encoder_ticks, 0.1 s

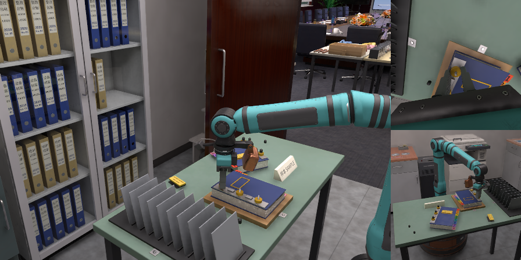R joints -35 -6 110 0 77 167, 494 300 79, 0 0 -100, 74 -67 0, 24. Base. Camera -248 1011 695, 72 -58 -38, -62 -78 0
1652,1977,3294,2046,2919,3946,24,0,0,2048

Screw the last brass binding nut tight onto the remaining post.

1652,1978,3294,2046,2919,3946,34,0,0,2048
